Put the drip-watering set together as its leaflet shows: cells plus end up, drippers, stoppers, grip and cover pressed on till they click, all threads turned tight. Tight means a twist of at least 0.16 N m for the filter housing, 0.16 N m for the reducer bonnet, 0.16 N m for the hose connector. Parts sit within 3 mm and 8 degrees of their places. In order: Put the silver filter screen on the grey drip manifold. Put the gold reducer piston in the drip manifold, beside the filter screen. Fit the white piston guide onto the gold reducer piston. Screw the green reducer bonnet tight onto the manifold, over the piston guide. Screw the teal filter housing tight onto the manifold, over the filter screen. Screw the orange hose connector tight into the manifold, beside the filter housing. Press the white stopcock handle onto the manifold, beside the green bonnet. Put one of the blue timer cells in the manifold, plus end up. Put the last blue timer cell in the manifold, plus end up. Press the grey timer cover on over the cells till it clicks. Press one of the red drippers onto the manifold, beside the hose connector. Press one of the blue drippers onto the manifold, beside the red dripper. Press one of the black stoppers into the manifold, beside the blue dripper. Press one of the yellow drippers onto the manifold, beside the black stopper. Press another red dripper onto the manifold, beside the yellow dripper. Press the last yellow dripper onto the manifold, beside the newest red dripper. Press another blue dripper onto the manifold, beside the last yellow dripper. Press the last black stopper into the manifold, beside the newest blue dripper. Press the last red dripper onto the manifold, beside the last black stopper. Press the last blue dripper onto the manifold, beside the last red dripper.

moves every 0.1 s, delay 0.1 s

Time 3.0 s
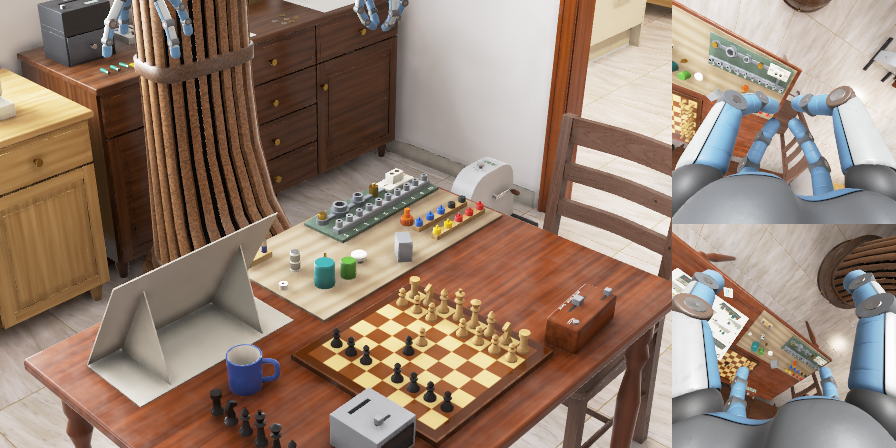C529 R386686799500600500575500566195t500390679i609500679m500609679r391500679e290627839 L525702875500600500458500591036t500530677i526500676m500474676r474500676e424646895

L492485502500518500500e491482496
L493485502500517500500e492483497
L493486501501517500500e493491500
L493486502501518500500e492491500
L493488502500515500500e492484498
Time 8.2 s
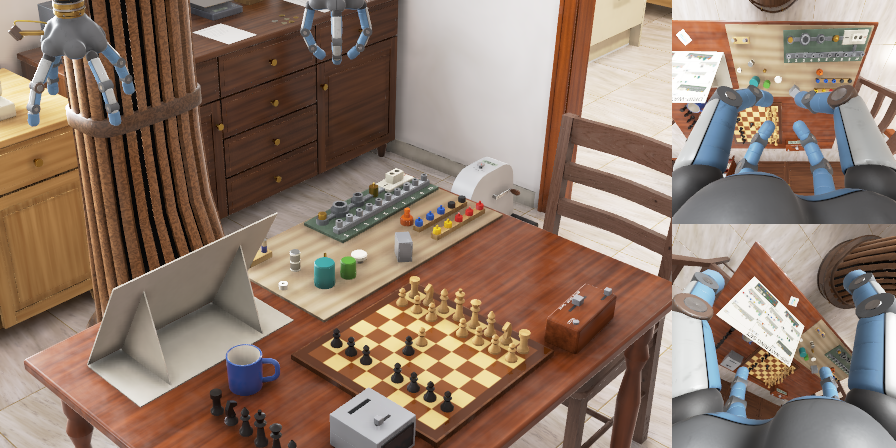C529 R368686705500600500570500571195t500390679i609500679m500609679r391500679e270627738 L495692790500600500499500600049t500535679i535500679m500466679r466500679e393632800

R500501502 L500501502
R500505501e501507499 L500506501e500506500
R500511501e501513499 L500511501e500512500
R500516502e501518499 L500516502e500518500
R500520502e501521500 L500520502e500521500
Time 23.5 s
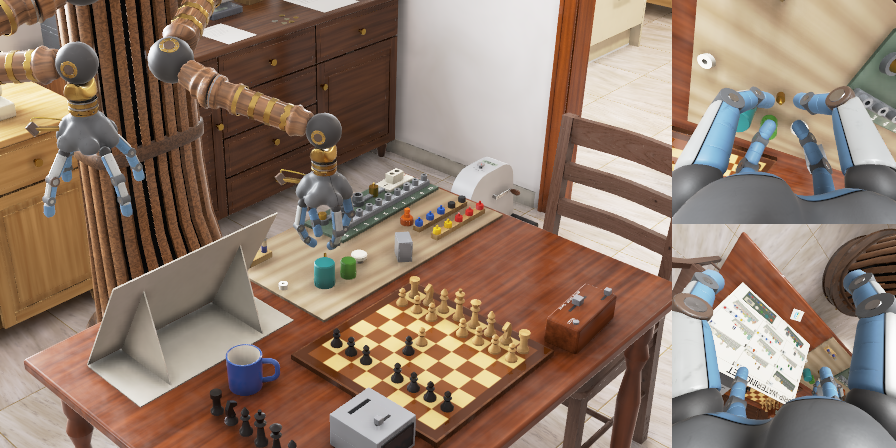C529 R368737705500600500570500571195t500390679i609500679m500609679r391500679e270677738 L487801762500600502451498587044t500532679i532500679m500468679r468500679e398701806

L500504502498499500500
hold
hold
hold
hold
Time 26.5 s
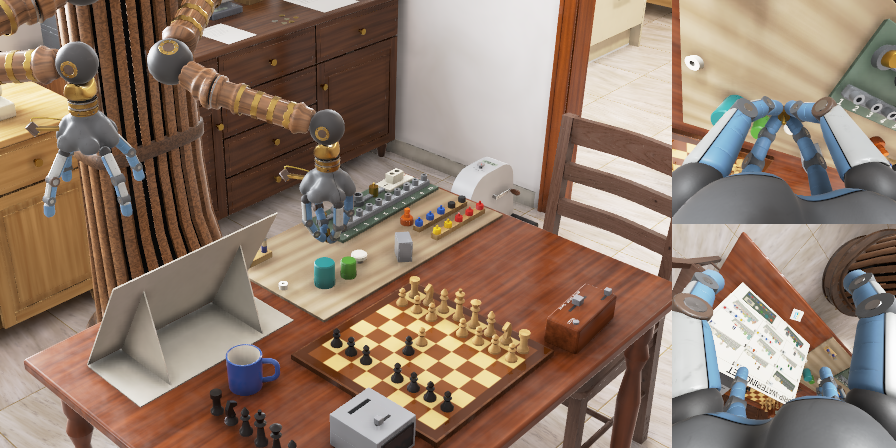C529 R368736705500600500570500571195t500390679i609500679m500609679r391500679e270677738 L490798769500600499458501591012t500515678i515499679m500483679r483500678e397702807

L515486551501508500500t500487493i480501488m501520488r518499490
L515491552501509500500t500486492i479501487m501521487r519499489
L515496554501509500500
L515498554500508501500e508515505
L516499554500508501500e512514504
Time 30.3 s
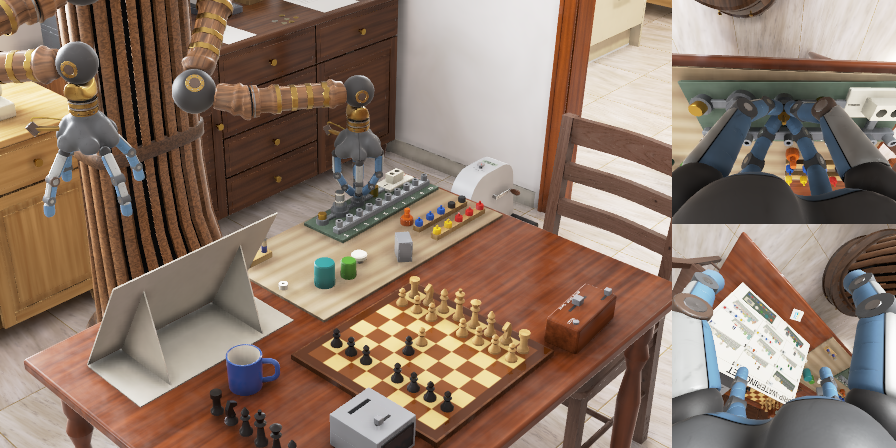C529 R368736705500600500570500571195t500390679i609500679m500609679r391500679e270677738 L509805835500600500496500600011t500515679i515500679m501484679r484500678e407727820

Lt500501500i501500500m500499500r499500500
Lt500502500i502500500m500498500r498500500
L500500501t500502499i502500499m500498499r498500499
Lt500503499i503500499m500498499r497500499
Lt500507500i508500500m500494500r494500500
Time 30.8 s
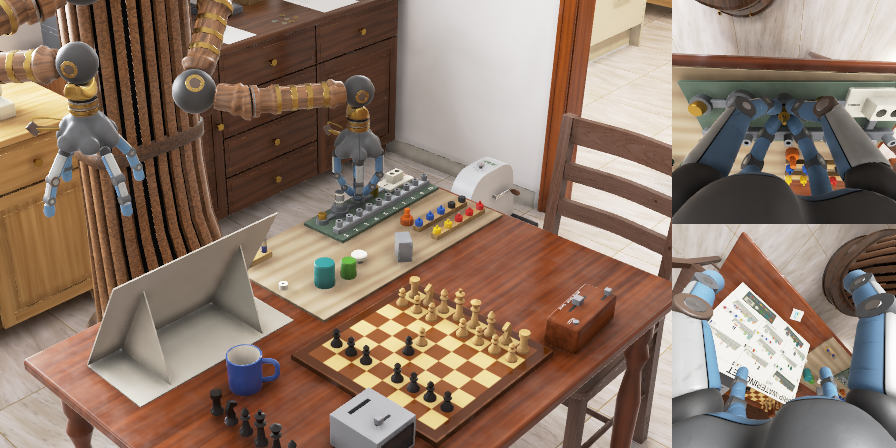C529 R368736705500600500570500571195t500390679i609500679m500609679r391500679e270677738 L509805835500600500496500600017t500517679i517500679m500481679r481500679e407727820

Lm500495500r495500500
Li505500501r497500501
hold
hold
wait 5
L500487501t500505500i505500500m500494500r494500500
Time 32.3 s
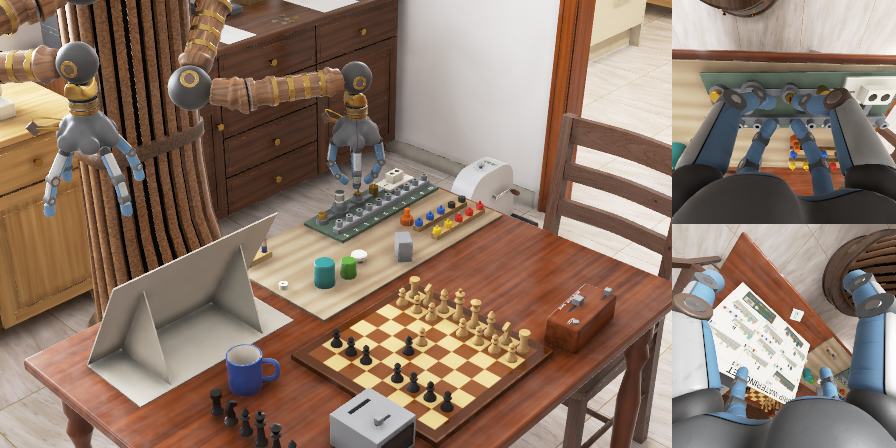C529 R368736705500600500570500571195t500390679i609500679m500609679r391500679e270677738 L507793831500600500497500600039t500529679i529500679m500470679r470500679e404723818

L477497452500502500500e475482496
L476499452499502500500e477484498
L476499452499503500500e480485498
L477499452e483486498
L477499451499502500500e486487498
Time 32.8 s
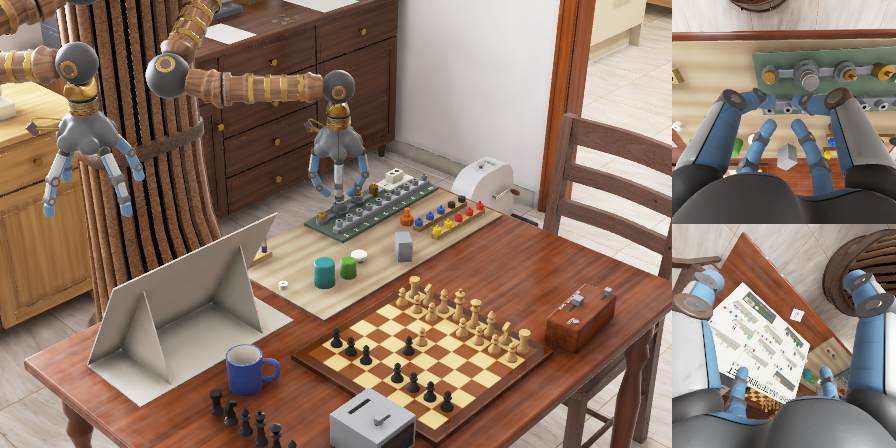C529 R368737705500600500570500571195t500390679i609500679m500609679r391500679e270677738 L495791805500600500501500600040t500530679i529500679m500470679r470500679e392714815

L476500451499503500500e488488498
L477500452e490488498
L477499452499502500500e493489497
L477499452499502500500e495489496
L476500452499503501500e498490495
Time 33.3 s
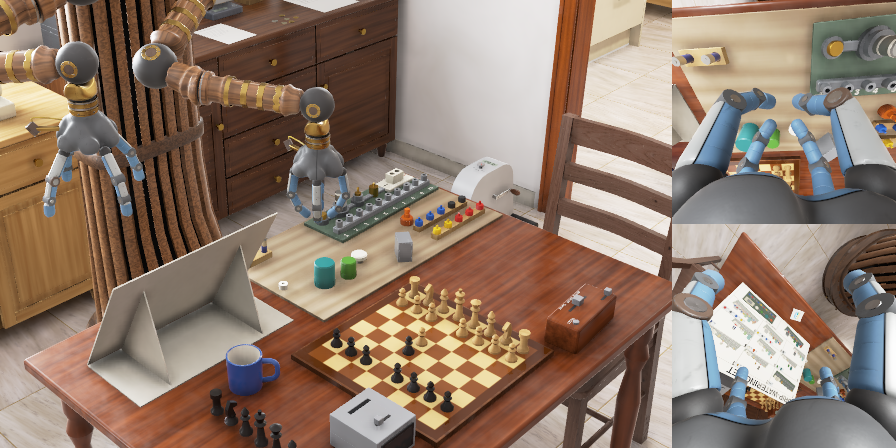C529 R368736705500600500570500571195t500390679i609500679m500609679r391500679e270677738 L482791778500600500505500600040t500530679i529500679m500470679r470500679e386707814

L477501452e501491495
L477503453498502500500e503492494
L477508453498502500500e506495494
L478515455498502500500e511499494
L482526462499503500500e515505496
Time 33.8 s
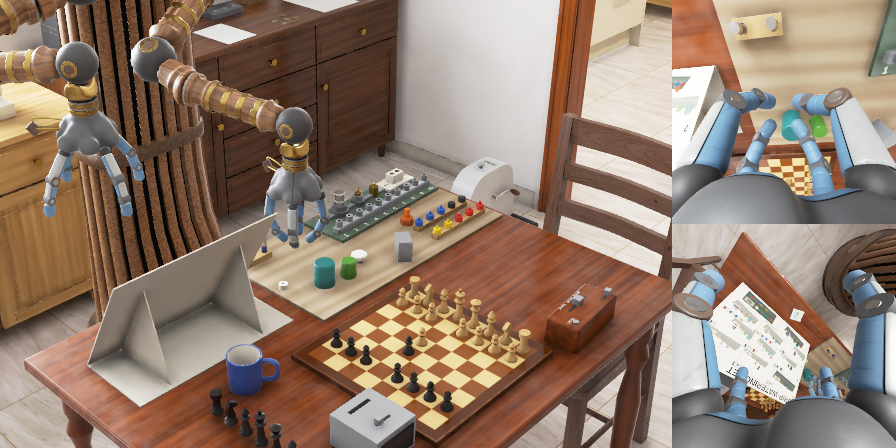C529 R368737705500600500570500571195t500390679i609500679m500609679r391500679e270677738 L469793751499600499509501600040t500530679i529500679m500470679r470500679e387703811

L486535471e519510497
L492534484498501500500e515512500
L497526495
L500514502498501500500
L500504503
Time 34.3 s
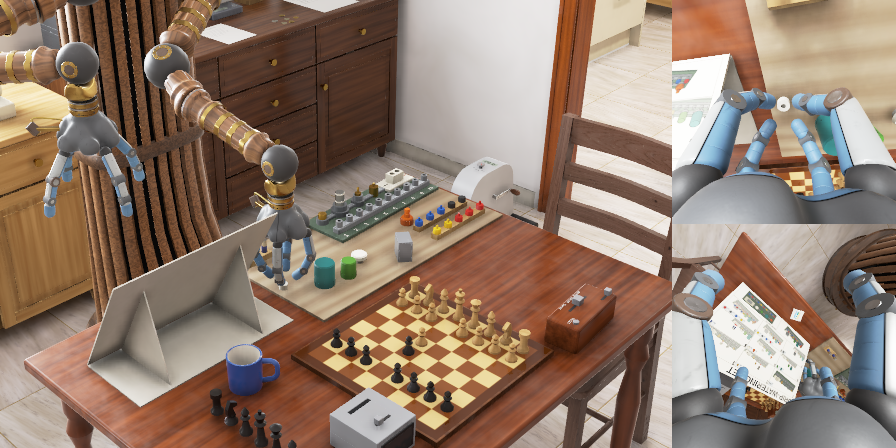C529 R368737705500600500570500571195t500390679i609500679m500609679r391500679e270677738 L463809737500600499512501599040t500530679i529500679m500470679r470500679e394707810

hold
hold
hold
hold
hold
L500499501
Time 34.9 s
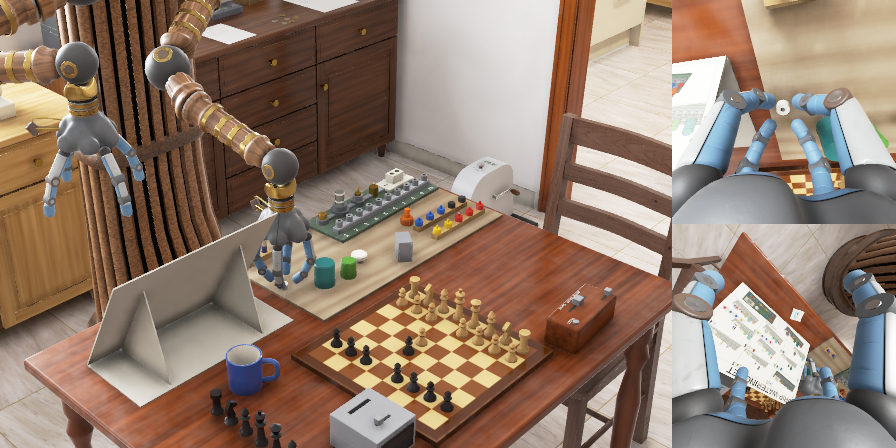C529 R368736705500600500570500571195t500390679i609500679m500609679r391500679e270677738 L463810737499600498513502599040t500530679i529500679m500470679r470500679e394708811

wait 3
L500503501
L500507500
L500508500
L499506500
L499503501
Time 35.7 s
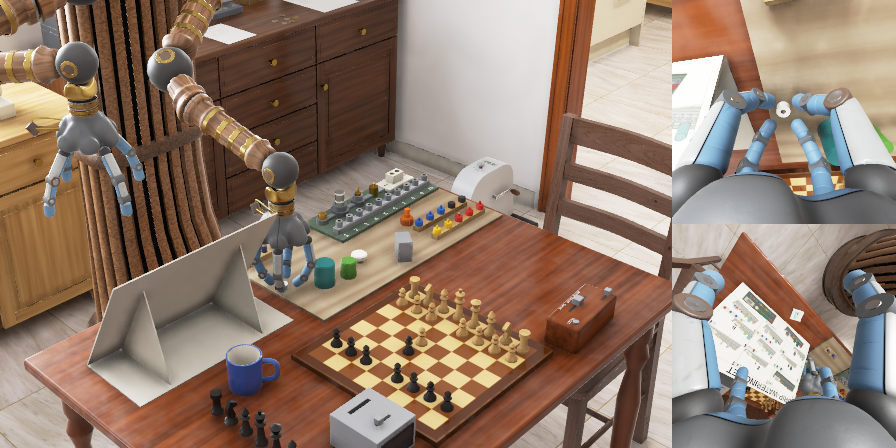C529 R368736705500600500570500571195t500390679i609500679m500609679r391500679e270677738 L463813737500600498513502599040t500530679i529500679m500470679r470500679e396709811

hold
L500499502
hold
Lt500497500i497500500m500502500r503500500
L500501501t500495500i494500500m500505500r506500500
L500502501t500495500
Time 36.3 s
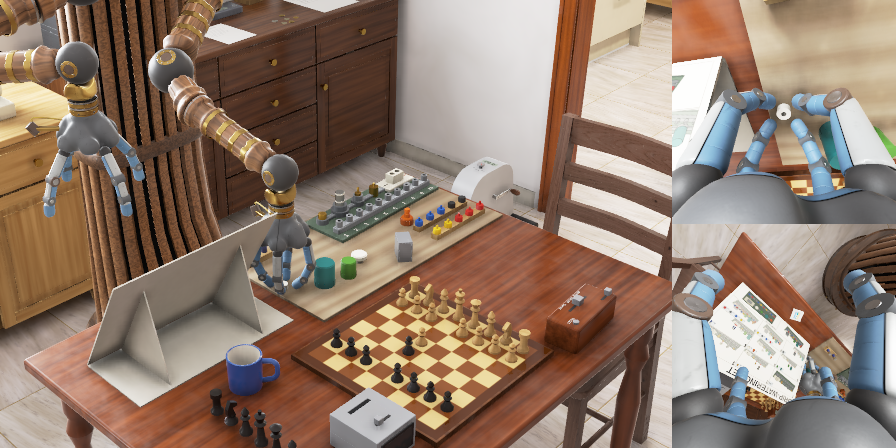C529 R368736705500600500570500571195t500390679i609500679m500609679r391500679e270677738 L463814737500600498513502599038t500528679i528500679m500471679r471500679e396710811

Lt500495500i494500500m500505500r506500500
Lt500495500i494500500m500505500r506500500
Lt500494500i494500500m500505500r506500500
Lt500493499i494500499m500505500r506500499
Lt500493499i494500499m500505500r506500499
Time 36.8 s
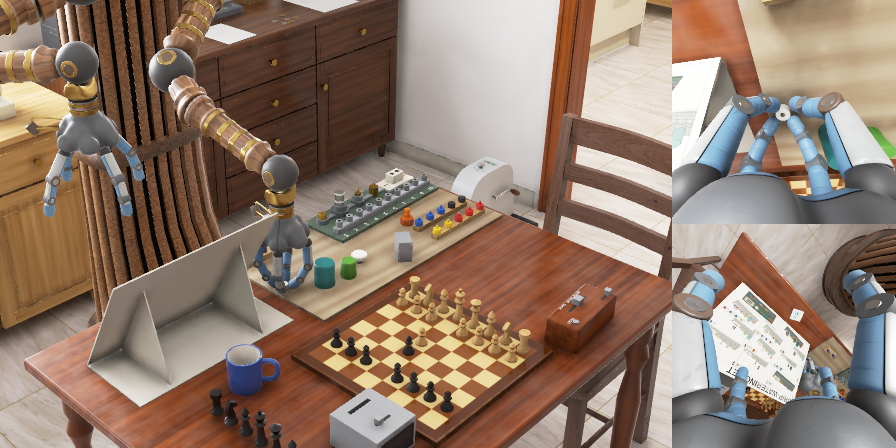C529 R368736705500600500570500571195t500390679i609500679m500609679r391500679e270677738 L463814737500600498513502599025t500523680i520500680m500478679r480500680e396710811

Lt500493499i498500499m500505500r502500499
Lt500494500m500503500
Lt500497498i494500497m500505497r506499497
Lt500492495i485500493m500513493r514500493
Lt500487491i478500487m500521487r522500487
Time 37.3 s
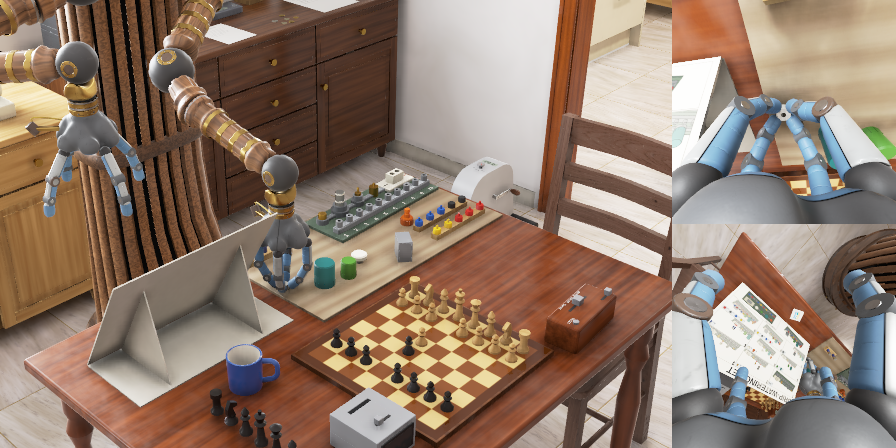C529 R368736705500600500570500571195t500390679i609500679m500609679r391500679e270677738 L463814737500600498513502599017t500517680i518500679m500481679r482500679e396710811

Lt500485491i477500486m500522486r523500486
hold
L500498501
L500489502m500521488
L501477504500499500500
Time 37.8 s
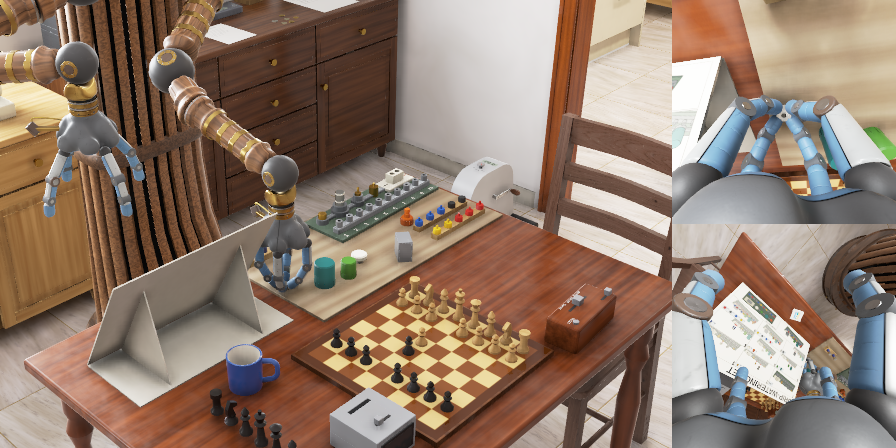C529 R368736705500600500570500571195t500390679i609500679m500609679r391500679e270677738 L463814737499600498513502599014t500516678i517500679m500482678r483501679e396710811

L505465513500498500500e487485497
L510460523500498500500e483483498
L514464532500498500500
L518473540501498500500
L521481545502498501500e494499503
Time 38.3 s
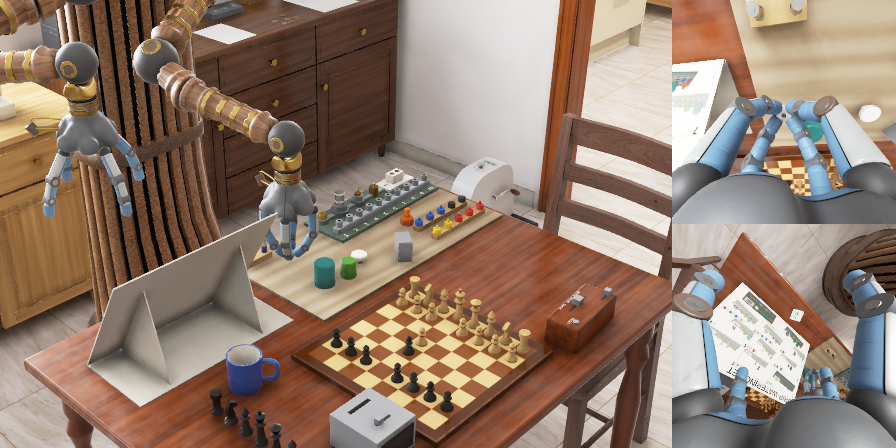C529 R368736705500600500570500571195t500390679i609500679m500609679r391500679e270677738 L468796747500600497510503599014t500516678i517500679m500482678r483501679e388704811

L523487548502498501500e497501502
L523492548501498500500e499505503
L523496549501498500500e501508504
L522498550501498500500i478501487m502521487r522498487e504509503
L522500550502497500500e506510503
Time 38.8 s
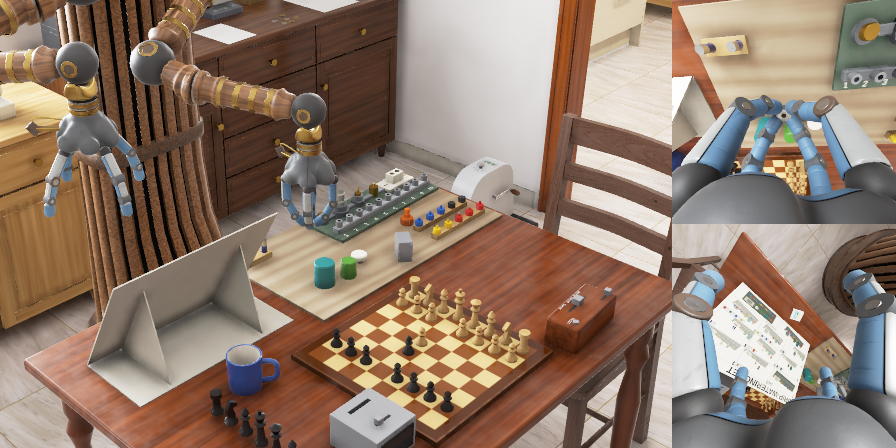C529 R368736705500600500570500571195t500390679i609500679m500609679r391500679e270677738 L480791773499600497506503600014t500516678i517500679m500482678r483501679e385706814

L523500549e508510502
L523500549501498500500e510511502
L523500548501498500500e512512502
L522500549501498500500e514512501
L522499549501498500500e516512501
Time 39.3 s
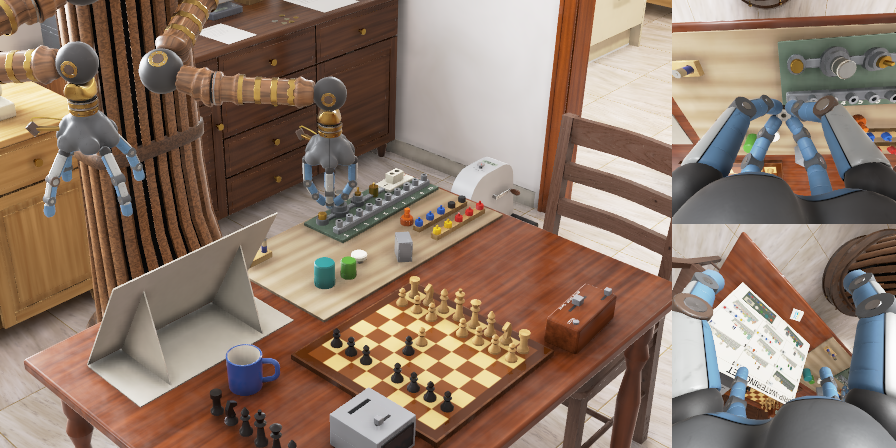C529 R368736705500600500570500571195t500390679i609500679m500609679r391500679e270677738 L492791799500600499502501600014t500516678i517500679m500482678r483500678e389712815

L522500549501498500500e518513501
L523500549501497500500e521514501
L522500549e522515501
L522503547501498500500e523515502
L519507542500498500500e522515504
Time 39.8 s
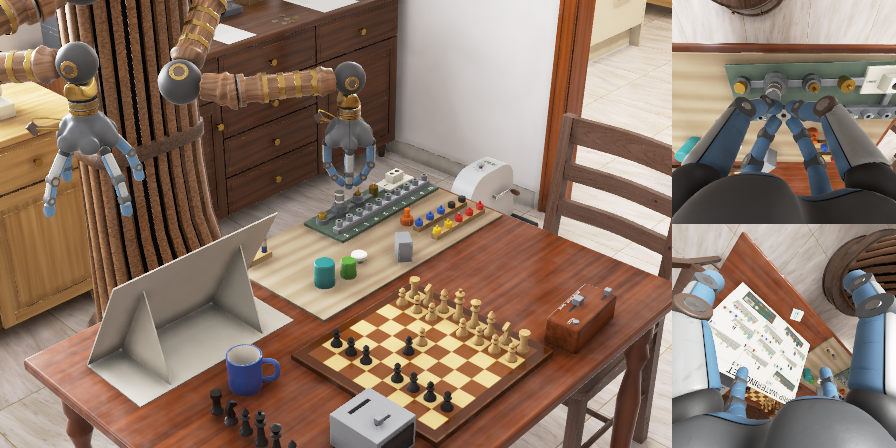C529 R368737705500600500570500571195t500390679i609500679m500609679r391500679e270677738 L504791825499600500499500600014t500516678i517500679m500482678r483500678e400719816

L513512530500498499500e515512505
L506516516
L502511506
hold
hold
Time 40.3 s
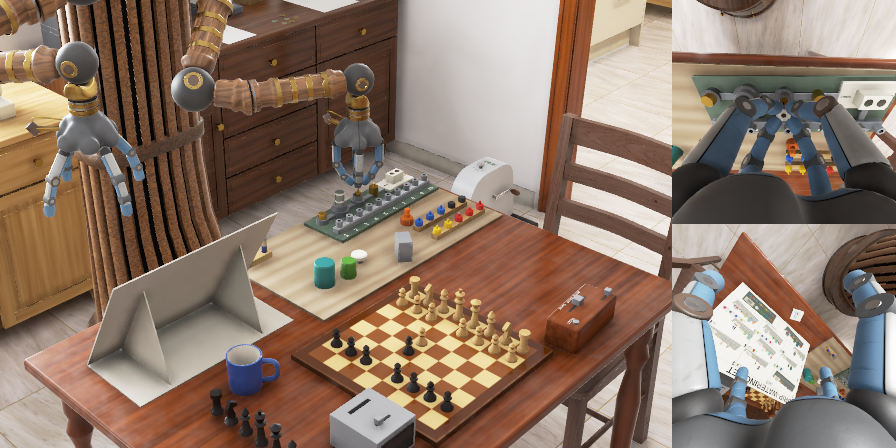C529 R368736705500600500570500571195t500390679i609500679m500609679r391500679e270677738 L509797835500600500496500600014t500516678i517500679m500482678r483500678e407725818

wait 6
L500500501
hold
L500500501
hold
hold
L500501501
L500503501
L500505502500500499500
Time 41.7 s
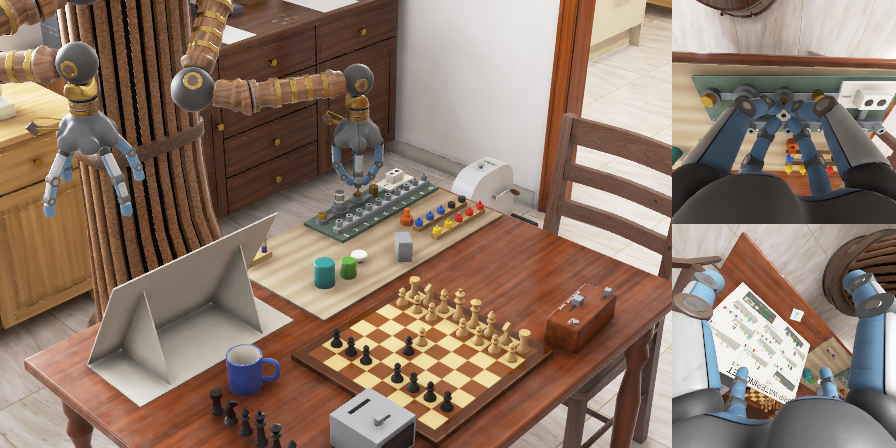C529 R368736705500600500570500571195t500390679i609500679m500609679r391500679e270677738 L509798835500600500496500600014t500516678i517500679m500482678r483500678e407725818

L500505502
L500505501
L500504501
L500504501
L500505501
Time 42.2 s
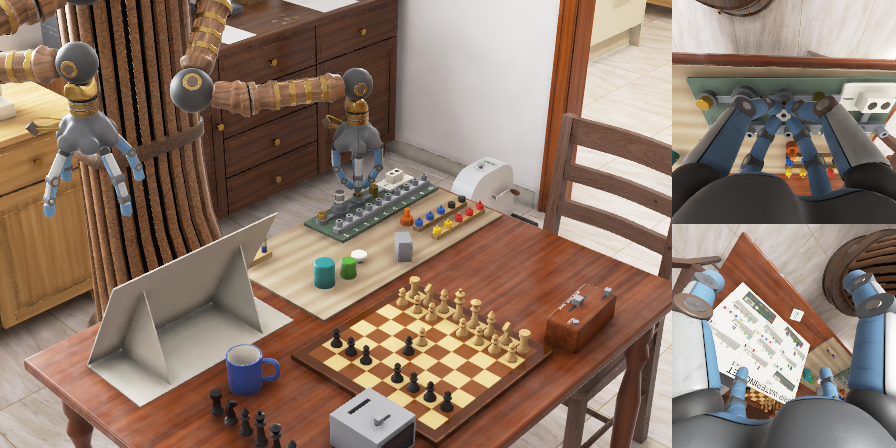C529 R368736705500600500570500571195t500390679i609500679m500609679r391500679e270677738 L509800835501600500496500600014t500516678i517500679m500482678r483500678e406726819

L500505501
L500504501
L500504501
L500505502
L500504502
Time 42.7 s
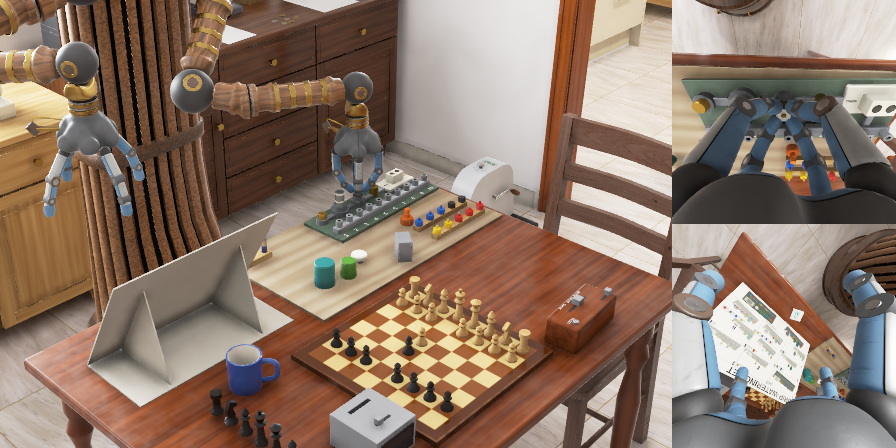C529 R368736705500600500570500571195t500390679i609500679m500609679r391500679e270677738 L509803835501600500496500600014t500516678i517500679m500482678r483500678e406727820

L500499501
Li478500487m500521487r522500487
hold
hold
hold
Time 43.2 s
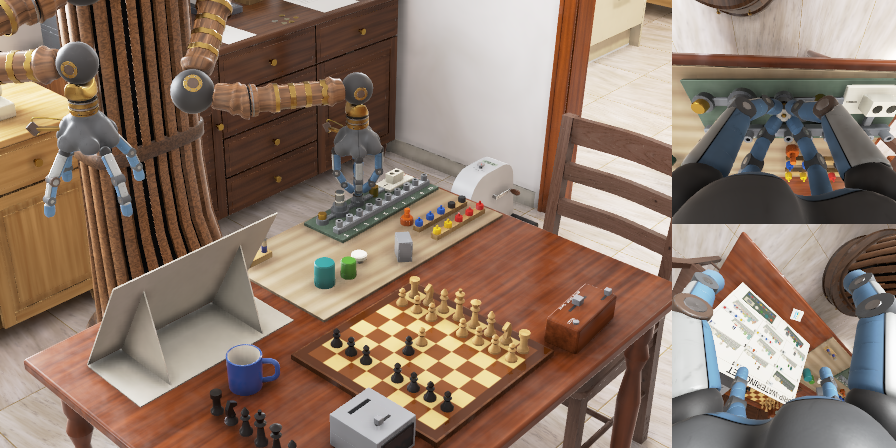C529 R368737705500600500570500571195t500390679i609500679m500609679r391500679e270677738 L509803835501600500496500600014t500516678i517500679m500483678r483501679e406727820

hold
Lt500491494i485500492m501514492r515499492
Lt500498499i496500499m500503499r504500499
Lt500501500i501500500m500499500r499500500
Lt500501500i501500500m500499500r499500500
Lt500502499i502500499m500498499r498500499
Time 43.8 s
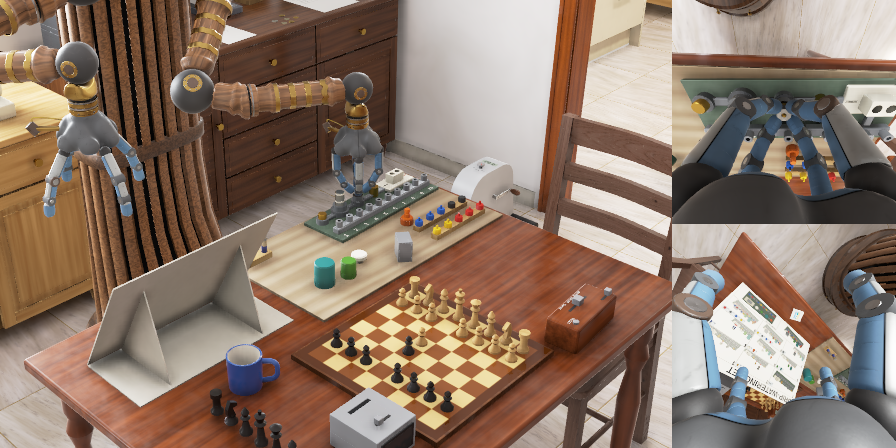C529 R368736705500600500570500571195t500390679i609500679m500609679r391500679e270677738 L509803835501600500496500600018t500518679i518500679m500481679r481501679e406727820

Lt500502499i502500499m500498499r498500499
Lt500507500i508500500m500493500r493500500
hold
Lm500495501
Li502500500r498499500
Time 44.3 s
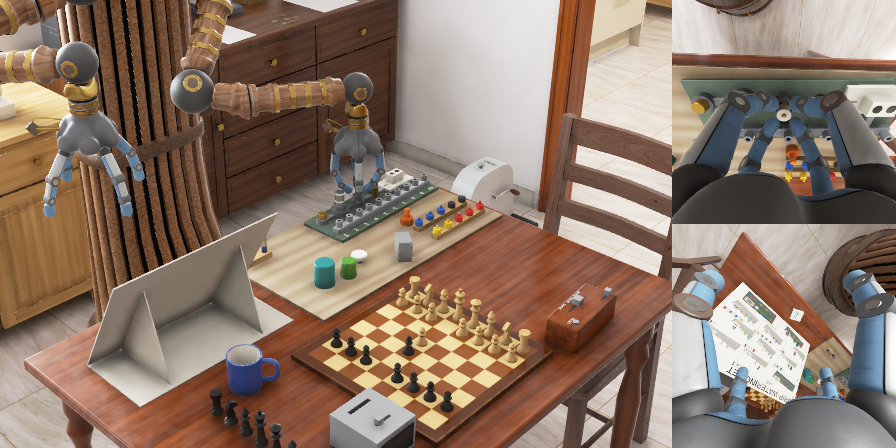C529 R368736705500600500570500571195t500390679i609500679m500609679r391500679e270677738 L509803835501600500496500600031t500525679i525500679m500475678r475501679e406727820

hold
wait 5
L499488501500499500500t500504500i504500500m500496500r496500500
L499478498500496500500t500510500i510500500m500490500r490500500
L499475486499490500500t500514500i514500500m500486500r486500500
L498478473499485500500
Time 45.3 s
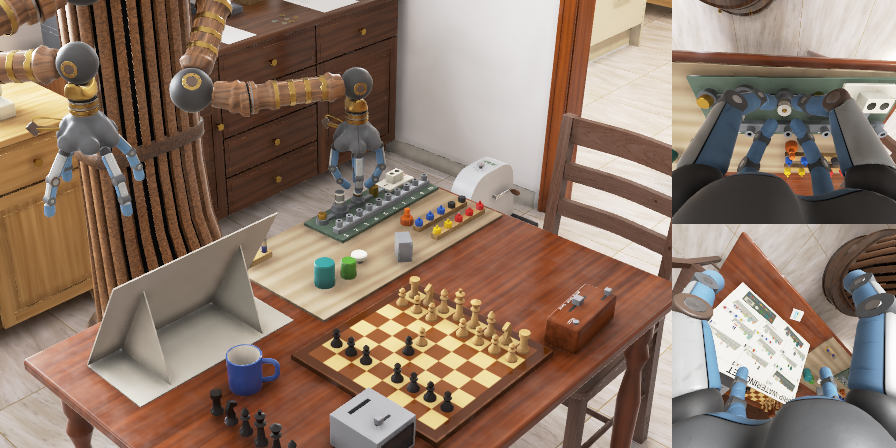C529 R368736705500600500570500571195t500390679i609500679m500609679r391500679e270677738 L509798835501600500494500600039t500530679i529500679m500471679r471500679e406725819

L496485461500482501500
L496493453500480501500e495468479
L496498449500479500500e495468481
L495499449500479500500i501500500
L494499449500479500500
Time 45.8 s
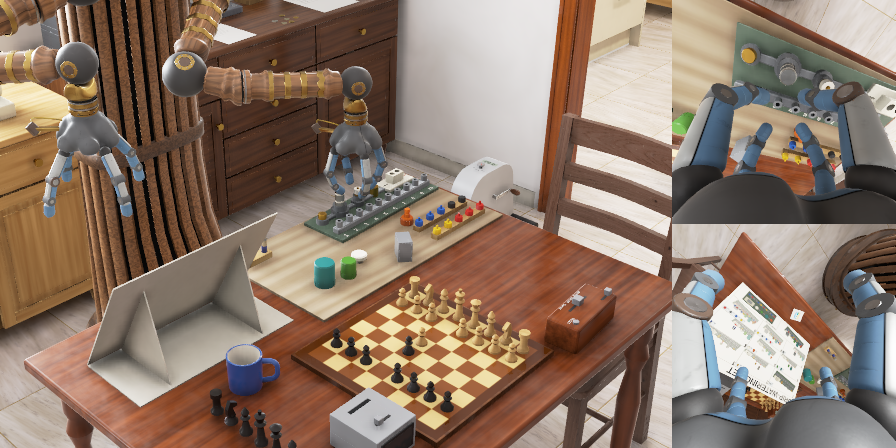C529 R368737705500600500570500571195t500390679i609500679m500609679r391500679e270677738 L507792813501600500460500592061t500540679i540500679m500459679r460500679e404710808

L495499449500479500500
L495499449499479500500
L495500450499479500500e505479489
L495499450499479500500e507479489
L495499449499480500500
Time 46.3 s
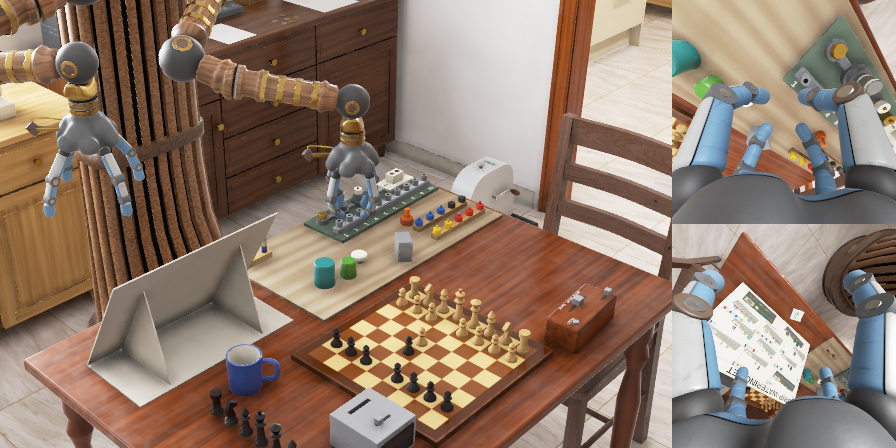C529 R368736705500600500570500571195t500390679i609500679m500609679r391500679e270677738 L504792784500600501427499569061t500540679i541500679m500459679r460500679e405698802

L495500450499480500500
L495502451499479499500
L495510454499479500500
L496518461499481500500e521501496
L498522477499486500500e517505499
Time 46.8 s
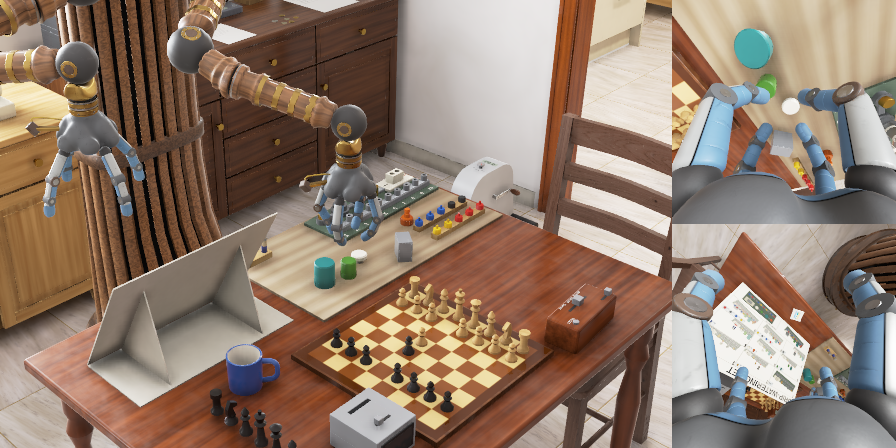C529 R368736705500600500570500571195t500390679i609500679m500609679r391500679e270677738 L502794756500600501406499535061t500540679i541500679m500459679r460500679e412692798

L499520491498491500500e510508502
L500513500e505507502
L499504502499499500500
hold
hold
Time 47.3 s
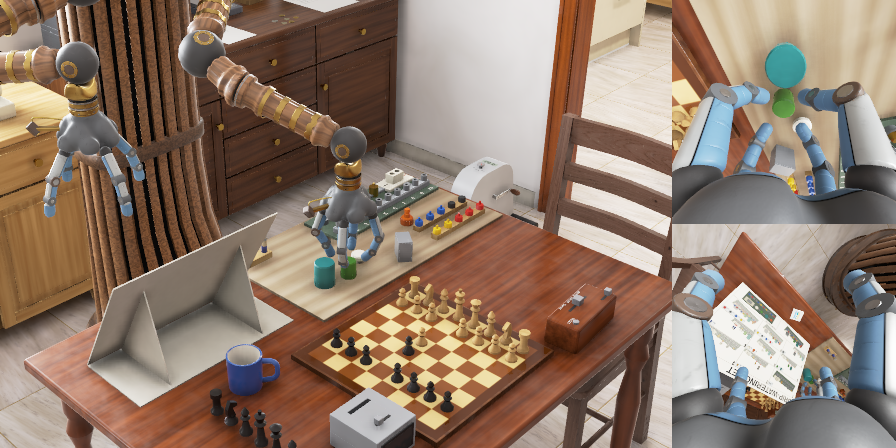C529 R368736705500600500570500571195t500390679i609500679m500609679r391500679e270677738 L501802750499600500402499520061t500540679i541500679m500459679r460500679e417694798

hold
hold
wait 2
L501499502
hold
hold
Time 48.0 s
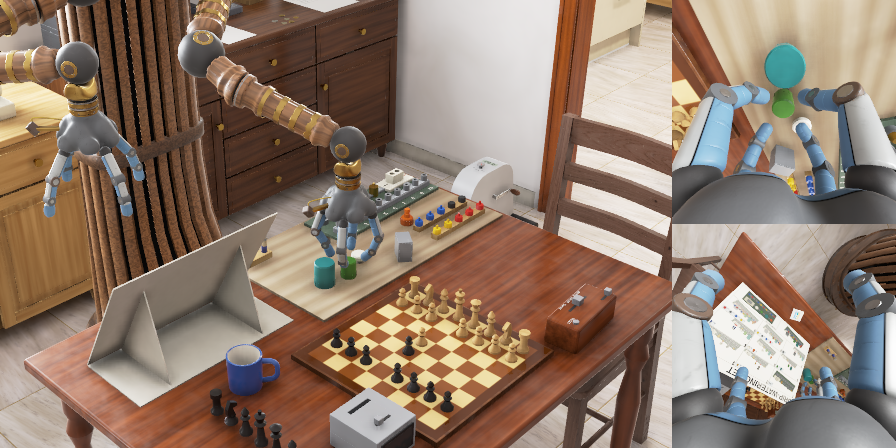C529 R368736705500600500570500571195t500390679i609500679m500609679r391500679e270677738 L501802750500600500402500521061t500540679i541500679m500459679r460500679e416694798

hold
L501505502t500496500i495500500m500505500r505500500
L501512502
L501515502t500496500m500505500r505500500
L501513501t500496500i495500500m500505500r505500500
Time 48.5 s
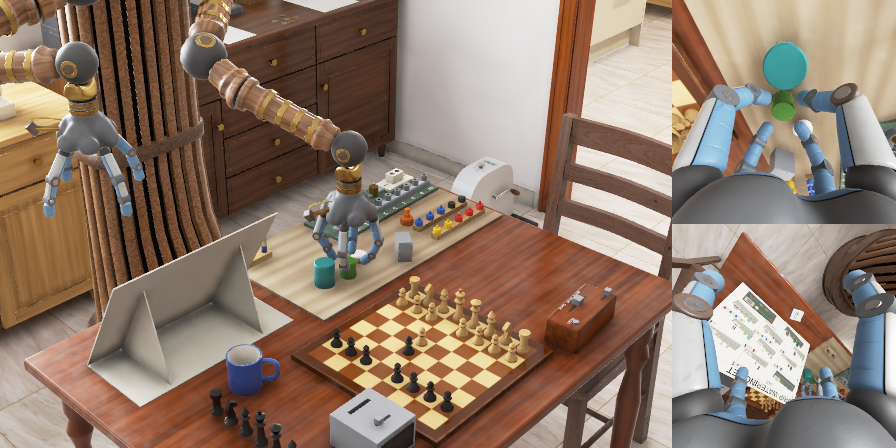C529 R368736705500600500570500571195t500390679i609500679m500609679r391500679e270677738 L501806750499600500402499521054t500537679i537500679m500463679r463500679e418696798

L500509501t500496500i495500500m500505500r505500500
L500504502t500496500i495500500m500505500r505500500
L500501502t500496500i495500500m500505500r505500500
Lt500496500i495500500m500505500r505500500
L500499501t500496500i495500500m500505500r505500500
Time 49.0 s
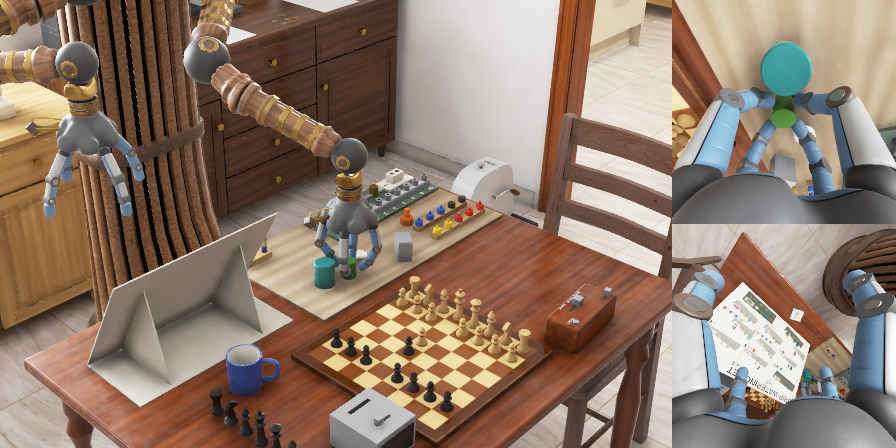C529 R368736705500600500570500571195t500390679i609500679m500609679r391500679e270677738 L502810750499600500402499521042t500531679i531500679m500470679r470500679e419699799

Lt500496500i495500500m500506500r505500500
Lt500496500i495500500m500506500r505500500
Lt500496501i499500500m500503500r501500500
Lt500496498i491500496m500508496r508500496
Lt500487492i478500487m500522487r522500487
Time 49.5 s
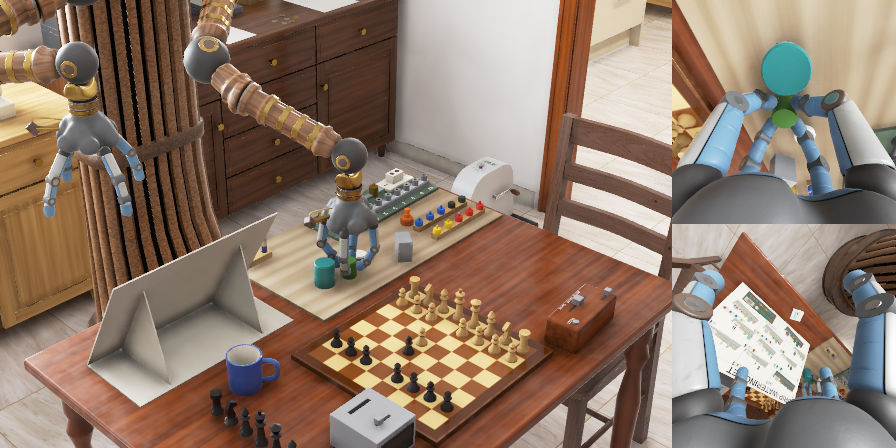C529 R368736705500600500570500571195t500390679i609500679m500609679r391500679e270677738 L502810750500600500402500521033t500527680i527500680m500474680r473500680e419699799

Lt500478486i466500479m500533478r534500479
Lt500476485i465499477m500534477r535500477
Lt500477486i466499478m501533478r534500478
Lt500478487
L500497501500498500500i467499479
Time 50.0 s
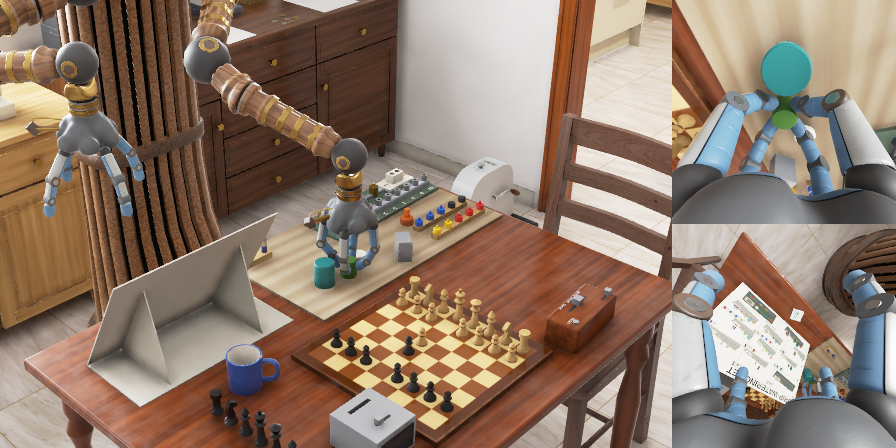C529 R368736705500600500570500571195t500390679i609500679m500609679r391500679e270677738 L502810750499600500402499521029t500525678i525501678m499476678r475500678e419699799

L500490502500493500500
L500480504500486500500e496486495
L501472511500474499500e491479493
L501468518500465500500
L501472527500462500500
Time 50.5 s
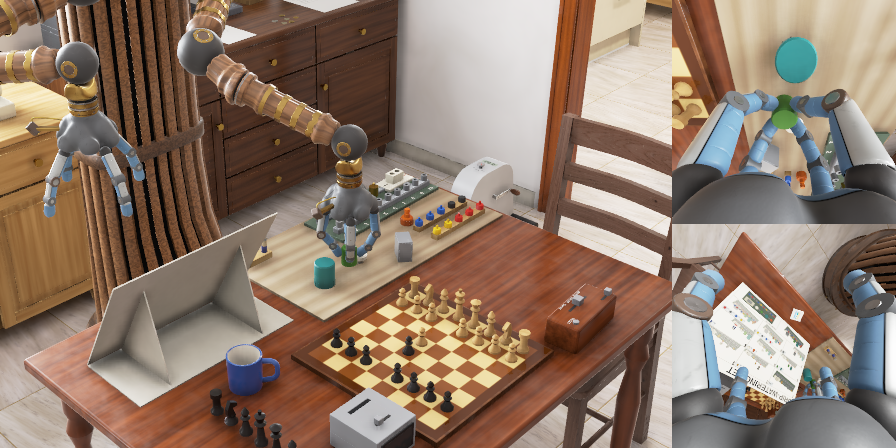C529 R368736705500600500570500571195t500390679i609500679m500609679r391500679e270677738 L502801753500600500400500491029t500525678i525501678m499476678r475500678e416693797

L503478534500461500500e489483496
L503484538501460500500e493483496
L504489540501460501500
L504493541501461501500
L503496542501461500500e498491498
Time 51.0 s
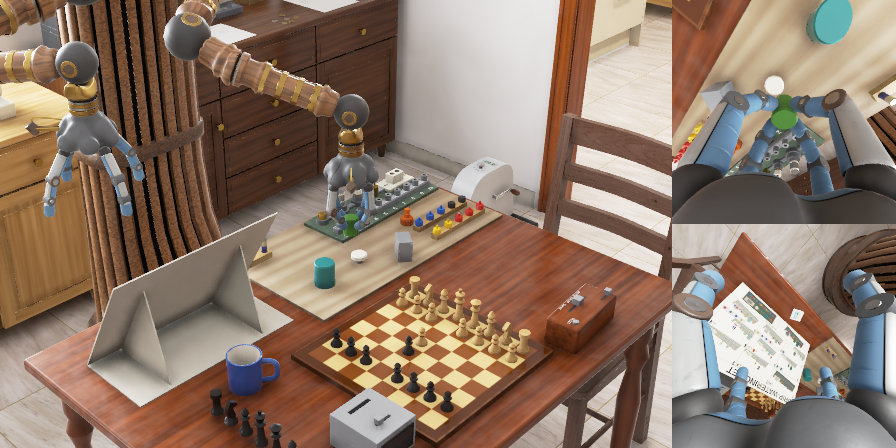C529 R368736705500600500570500571195t500390679i609500679m500609679r391500679e270677738 L504791771500600499434499425029t500525678i525501678m499476678r475500678e410683795

L503498541501461500500e501490497
L503499541501461500500e504491497
L503499542501461500500e506491497
L504499542500461500500e507492497
L504500542500461500500e511491496
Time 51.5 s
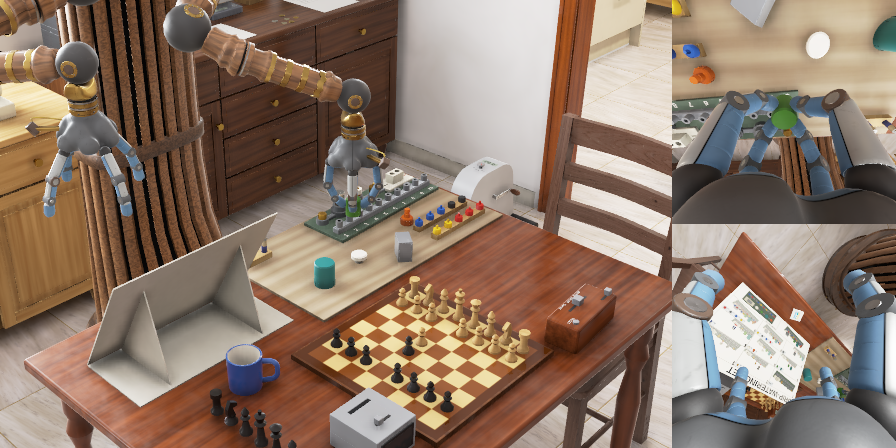C529 R368736705500600500570500571195t500390679i609500679m500609679r391500679e270677738 L505790794500600499502499400029t500525678i525501678m499476678r475500678e410677794

L503500542501461501500e514491496
L503499541501461501500i467498479r534502478e515490496
L503499541501461500500e518489496
L503500541501461500500
L503500541500461500500
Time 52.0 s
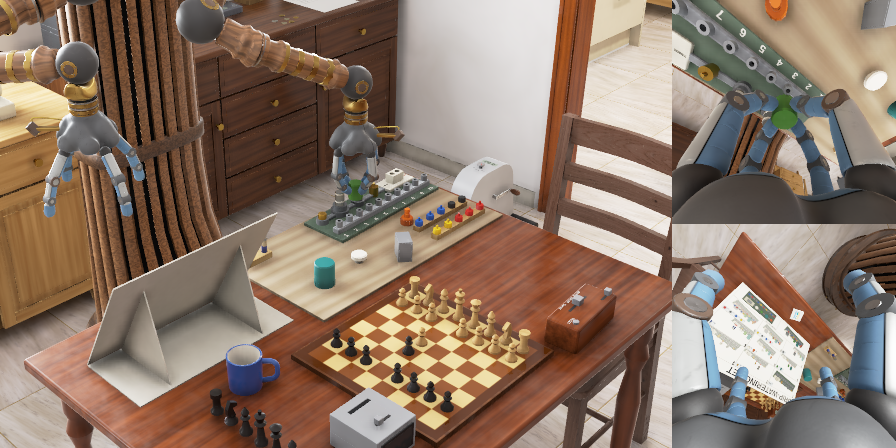C529 R368737705500600500570500571195t500390679i609500679m500609679r391500679e270677738 L507791816500600500570500429029t500526678i525500678m499476678r475500678e418672792

L503500541500462500500
L504501539501463500500
L502504530501471501500
L501507518500481500500
L500505509500491500500
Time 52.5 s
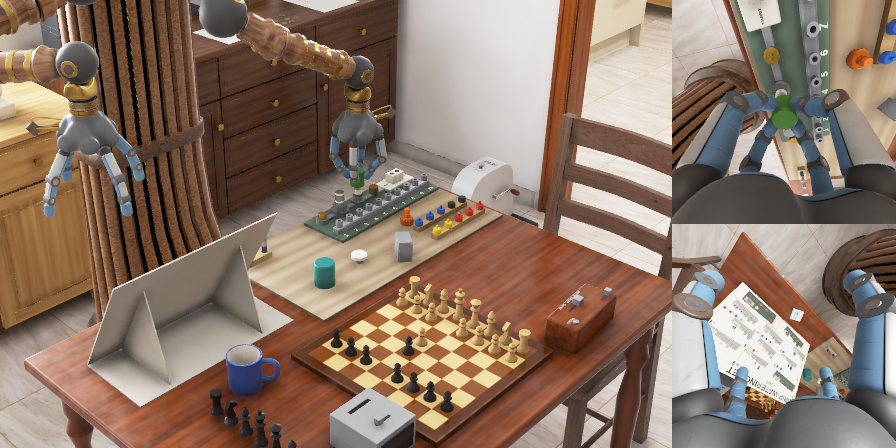C529 R368736705500600500570500571195t500390679i609500679m500609679r391500679e270677738 L509792834500600499599500485029t500526678i525500678m499476678r475500678e431668790

hold
L500500501501500500500
L500500501
Lm503533478
hold
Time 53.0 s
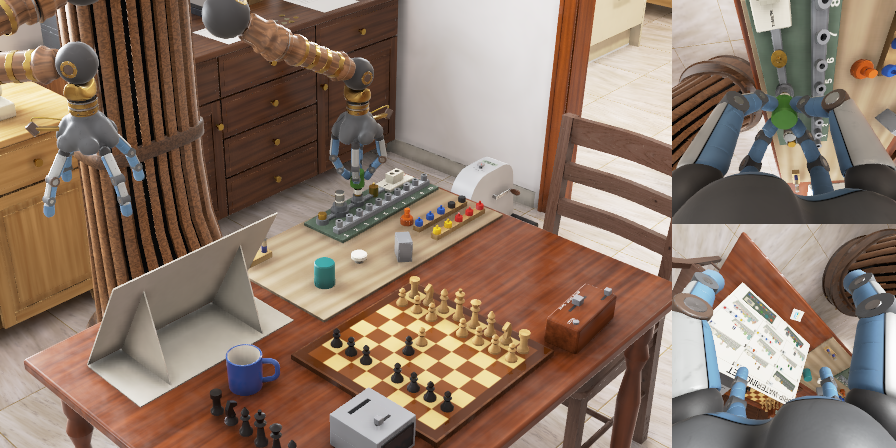C529 R368736705500600500570500571195t500390679i609500679m500609679r391500679e270677738 L509793835500600500599500490029t500526678i525500678m499476678r475500678e433668790

hold
L500501501499500500500
L500503501
L501505502499500499500
L501505502
L500505502
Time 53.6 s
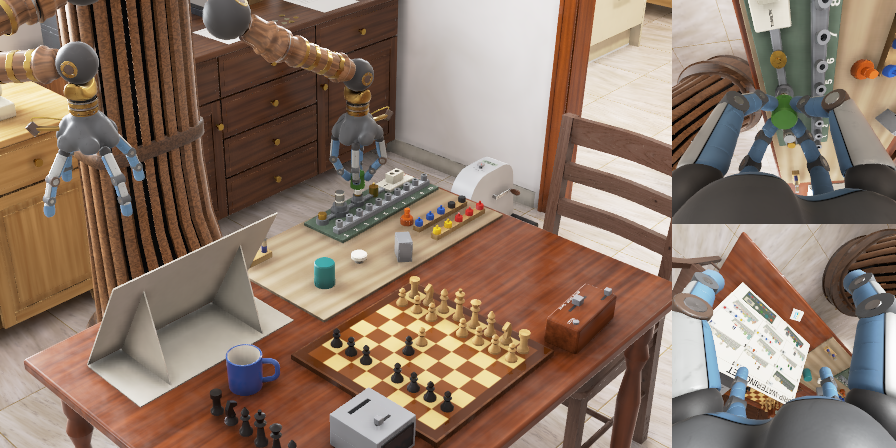C529 R368736705500600500570500571195t500390679i609500679m500609679r391500679e270677738 L509794835501600499599499490029t500526678i525500678m500476678r475500678e433669790

L500505501
L500505501
L500504501
L500504501
L500504501
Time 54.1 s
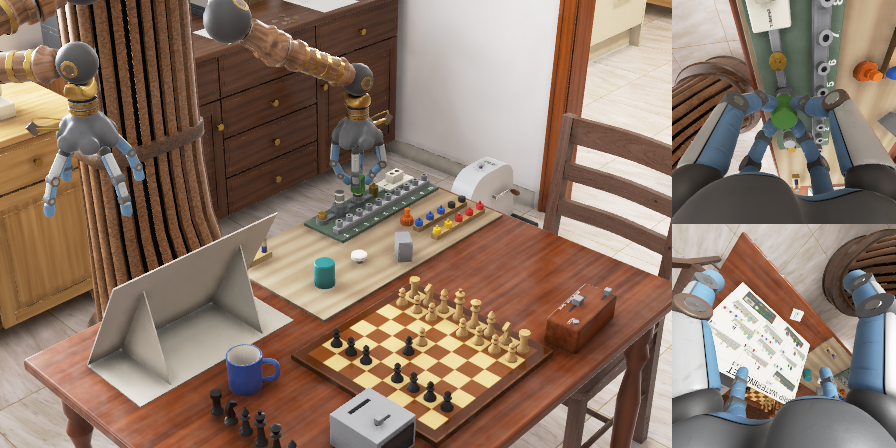C529 R368736705500600500570500571195t500390679i609500679m500609679r391500679e270677738 L509797835501600499599499490029t500526678i525500678m500476678r475500678e434672791

L500504502
L500504502
L500505501
L499505501
L499504501
